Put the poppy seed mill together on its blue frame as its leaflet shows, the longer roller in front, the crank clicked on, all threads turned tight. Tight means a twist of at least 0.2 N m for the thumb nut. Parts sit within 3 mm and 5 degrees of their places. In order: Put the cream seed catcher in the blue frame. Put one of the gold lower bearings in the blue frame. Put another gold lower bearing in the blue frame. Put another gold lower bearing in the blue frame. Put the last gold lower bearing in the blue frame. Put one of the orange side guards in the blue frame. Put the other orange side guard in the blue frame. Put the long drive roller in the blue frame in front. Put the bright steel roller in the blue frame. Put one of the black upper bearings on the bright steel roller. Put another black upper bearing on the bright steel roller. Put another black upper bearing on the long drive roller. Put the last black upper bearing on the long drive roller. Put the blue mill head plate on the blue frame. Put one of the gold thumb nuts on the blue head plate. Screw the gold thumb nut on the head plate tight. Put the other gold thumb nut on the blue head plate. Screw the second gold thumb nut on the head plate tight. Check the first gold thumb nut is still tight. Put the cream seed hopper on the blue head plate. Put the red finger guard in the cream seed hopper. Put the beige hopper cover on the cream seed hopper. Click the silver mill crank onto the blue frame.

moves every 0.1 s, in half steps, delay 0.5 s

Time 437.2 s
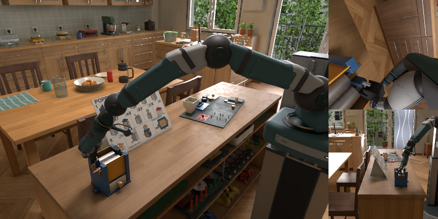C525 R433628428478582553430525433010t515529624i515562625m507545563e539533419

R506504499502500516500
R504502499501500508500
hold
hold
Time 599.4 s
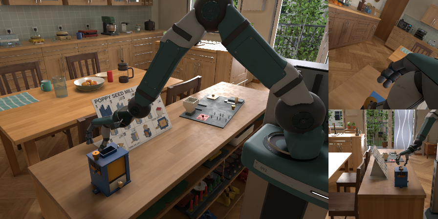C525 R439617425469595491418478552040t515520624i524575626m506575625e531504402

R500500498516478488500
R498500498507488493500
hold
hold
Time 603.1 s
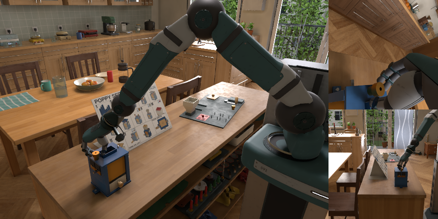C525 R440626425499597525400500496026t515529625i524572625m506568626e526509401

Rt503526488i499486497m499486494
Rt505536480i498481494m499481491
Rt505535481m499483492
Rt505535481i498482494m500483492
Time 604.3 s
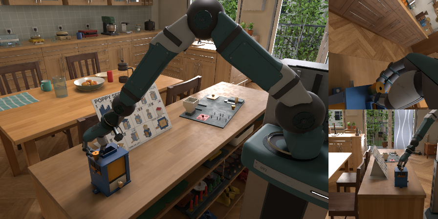C525 R439626426500598520400499503014t515537624i524569625m507564624e526509401

R499500504479532507500
R501500506479532509500t511535481i497485495
R501500506481530510500
R501500504480530512500
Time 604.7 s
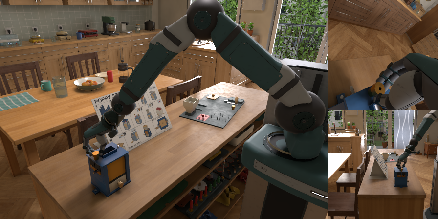C525 R439626425500600504403499524014t512537623i524568624m508564624e526509402

R501500504482528512500t514533482i497483495m498485494
R501500506485524510500
R496500499489518511500t514531483i497481494m499489495
R496500499491512507500
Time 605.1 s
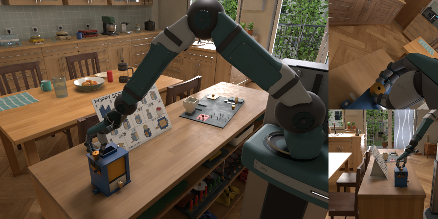C525 R440626426493599489411499546011t510539623i525568624m507562624e526509403

R494500499496506503500
hold
Rt516530483
hold
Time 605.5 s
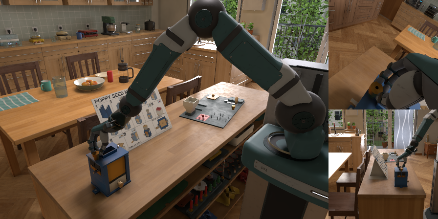C525 R440626426483596479422500562006t510542622i525568625m507558623e527509404

Rt513523489i497486496m499492496
Rt505508497i499495499m499497499
Rt500499500i500501500m500501500
Rt500497500i501503500m500503500
Rt501496500i501505500m501506500
Rt504483502i500511500m500513501
Rt507479502i500506500
R500502500t508479502i499500500
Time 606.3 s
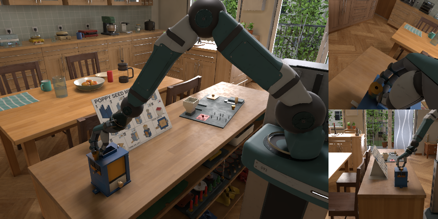C525 R440626426480595477424500565007t509542622i524568625m507558624e527509404

Rt503493501i500495501m500502501
Rt501501501
hold
hold
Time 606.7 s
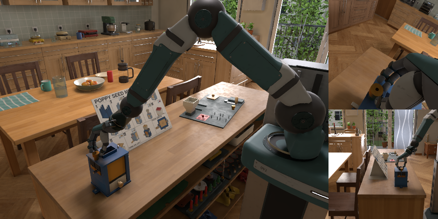C525 R440626426480595477424500565027t511530623i524576625m507568624e527509404

R500496500
R500478500
R500458500
R500454498
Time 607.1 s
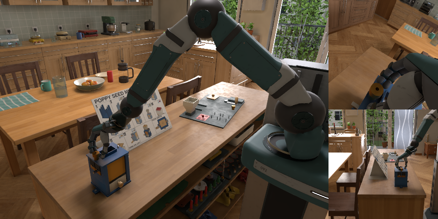C525 R440626426480595477424500565039t516519624i524573626m507573625e527509404

R500460498
R500478498
hold
R500500500
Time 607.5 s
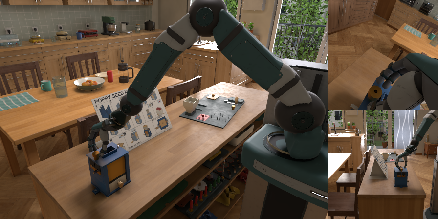C525 R439623426480595477424500565037t516521625i524573626m507573625e528508404

hold
R504500503
R520500519502502500500
R539498537504504499500
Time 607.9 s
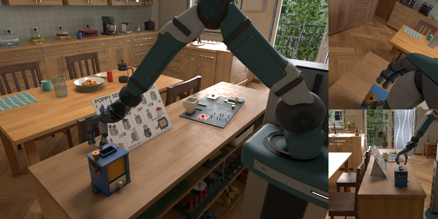C525 R440616426480595477424500565037t516521625i524573626m507573625e532503402

R563498559506506497500
R579500575509508495500
R590500586509508493500
R593500591509510491500
R595500591509512491500
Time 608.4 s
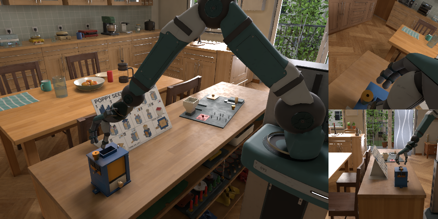C525 R443616429480595478425499566037t516521625i524573626m507573625e533503403

R597500591509512491500
R597500593507512491500
R596498595508512489500
R598500596508512489500
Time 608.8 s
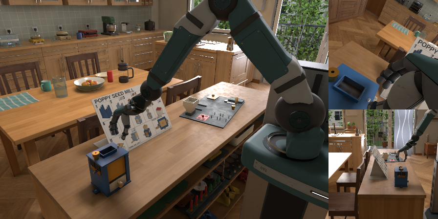C525 R460616445482597485429498570037t516521625i524573626m507573625e540498408

R598500596507514491500
R598500596505514491500
R599500594506514489500
R593500589505512491500
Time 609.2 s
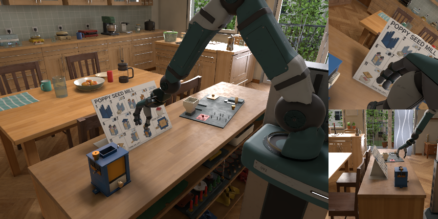C525 R481616464487599493436498577037t516521625i524573626m507573625e549495414

R584500582505510491500
R566500563503508492500
R549500545503506494500
R527500524
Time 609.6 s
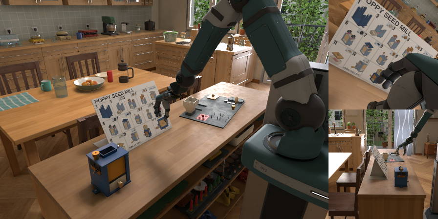C525 R501616484494600498444499583037t516521625i524573626m507573625e557495421

R511498509
hold
hold
hold
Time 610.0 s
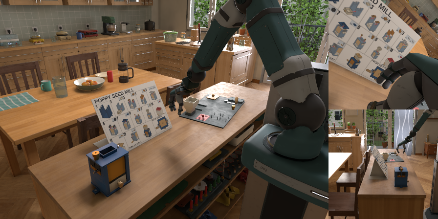C525 R517616499500600501450499586037t516521625i524573626m507573625e562496427

hold
Ri499502500m500499500
Rt499493501i498510501m499490494
Rt499481501i496521501m498475477
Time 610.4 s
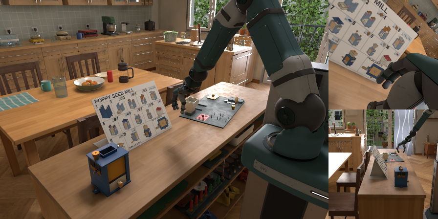C525 R519616501501600501450499587037t516521625i524573626m507573625e564496428

Rt500472499i494525499m499475462
Rt500475497i494522496m499484460
Ri497512497m501496475
Ri497506498m501498491
Rm501500496
Ri499500500
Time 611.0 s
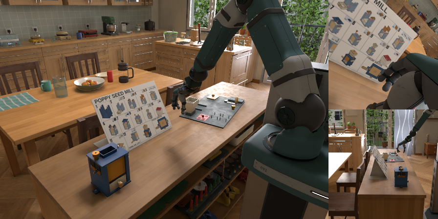C525 R520616501501600501450499587044t515513626i522584627m506559616e564496428

B499500500
Rm500500499 B494500500
B486500500
B479500501
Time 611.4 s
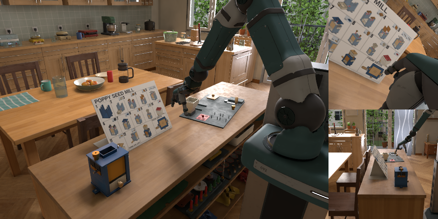C525 R519616501501600501450499587071t515489623i517606624m506543577e564496428

B472500501
B466500501
B460500502
B454500502
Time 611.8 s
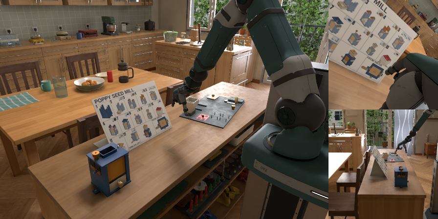C525 R520616502501600502450499587072t515488623i516606624m506544575e564496429

B448500502
B444500502
B440500503
B436500503
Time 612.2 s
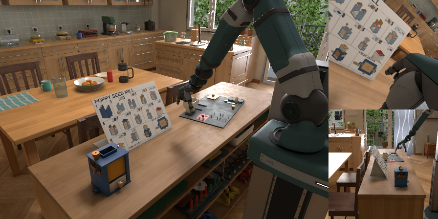C525 R528616510501600502450499587072t515488623i516606624m506544574e572496437

B433500503
B431500504
B430500504
B429500503
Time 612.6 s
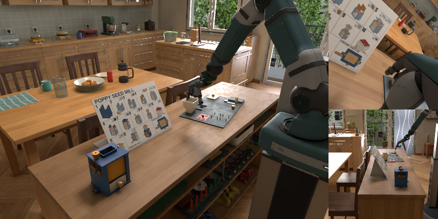C525 R543616526501600502450499586072t515488623i516606624m506544574e588496453

B428500503
B429499504
B431499504
B433500501
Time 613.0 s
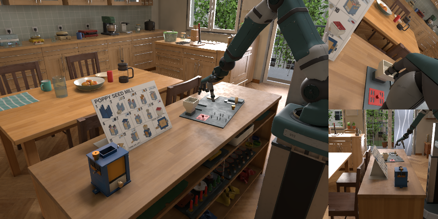C525 R562616547501600501449499586072t515488623i516606624m506544574e607496474

B436500500
B440500502
B444500503
B448500503
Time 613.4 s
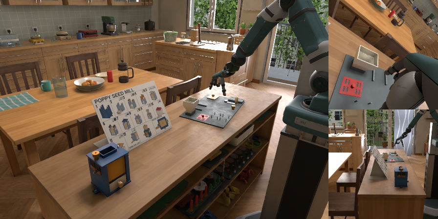C525 R582616569501600501448499585072t515488623i516606624m506544574e628496497

B453500502
B459500502
B466500502
R498500498 B472500501
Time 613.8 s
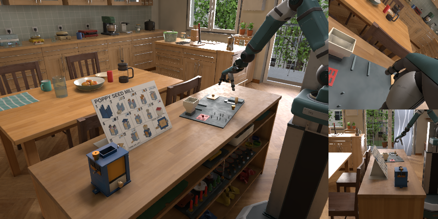C525 R600616590501600501447499585072t515488623i516606624m506544574e647496518

B478500501
B485500501
B493500500
hold
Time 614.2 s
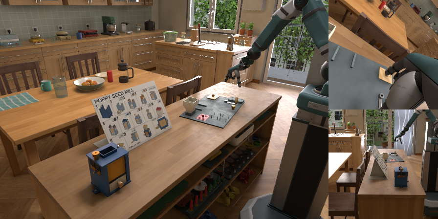C525 R613616605501600501447499585072t515488623i516606624m506544574e660496533

hold
hold
hold
hold
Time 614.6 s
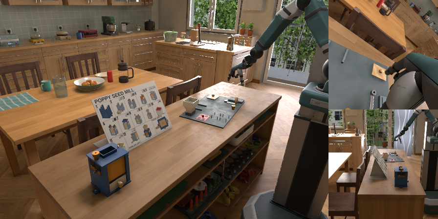C525 R619616612501600501446499584072t515488623i516606624m506544574e667496541

hold
R500522500t500512502i499494502
R502546500t500517502i499488502
R502570502t500515501i500488501
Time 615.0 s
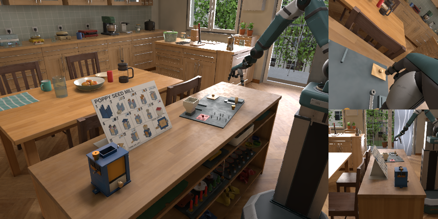C525 R620616612501600501446499584072t515488623i516606624m506544574e667496541

R502584502t500511500i500489500
R504588503500500498500t500510500i500490500
R504582501t500513500i500489500
R502564500500500500500i500490500
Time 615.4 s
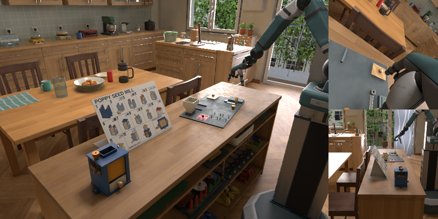C525 R620618612501600501447499584068t515491624i515604624m506544574e666497542

R500544500t500502500i500491500
R500522500t500501500i500495500
Rt500503499i500495499
Rt501517497i501484497m500500497
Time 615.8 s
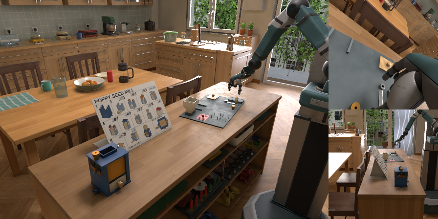C525 R620635613502600501446500584042t515509625i515588626m506544574e661507551

Rt501504499i501494499m500500499
R502504500t500496501i500504501m500500501
R506524501
R508546501500502500500
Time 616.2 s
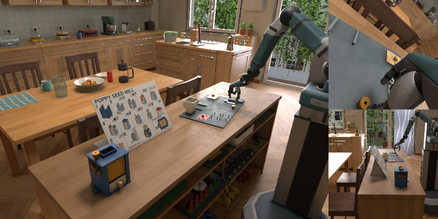C525 R620646613502600501446500584029t515516625i515577626m506543574e658514556

R506554501
R504550501
R502540500
R502530498
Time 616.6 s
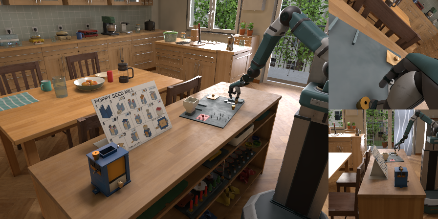C525 R621646613502600501446500584018t515523624i516570625m506543573e658514557

R500516498
R500504500
R500500500
hold
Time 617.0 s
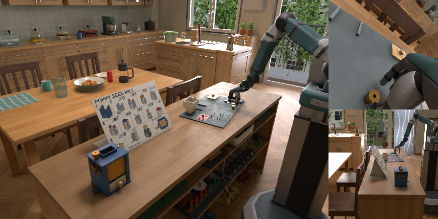C525 R622657613502600501447500585026t515519625i515575626m506543574e656522561

Rt500507500i500494500
hold
Rt500507500i500494500
Rt500506500i500494500
Rt500506500i500494500
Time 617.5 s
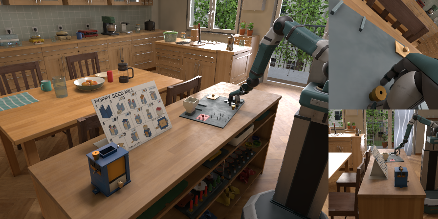C525 R622661613502600501447500585026t515519625i515575626m506543574e655525563

Rt500506500i500494500
Rt500501499i500497499
Rt500505498i500494498m500500499
Rt500509497i501490497m500500497
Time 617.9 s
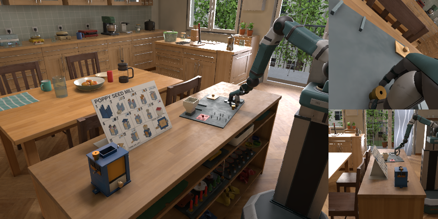C525 R622661613502600501447500585015t515526625i515568626m506543574e655525563

Rt501512497i502489497
R500494500m500500497
R500474500m500500497
R500446500m500500497
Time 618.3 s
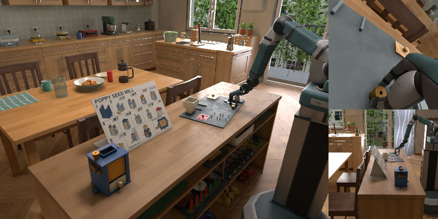C525 R622661613502600501447500585011t515528625i515565626m506543574e655525563

R500416500m500500497
R500394500
R498380498m500500497
R493376493498498500500
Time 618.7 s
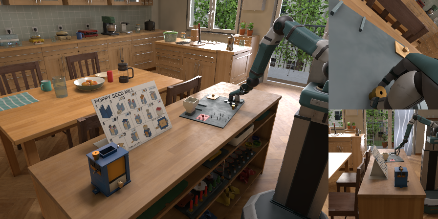C525 R622660613502600501447500585009t515529624i516564625m506544571e655525563

R475382475498492500500m500500497
R454398454500486500500
R430426432500480500500
R416454416498476500500t502511497m500501498
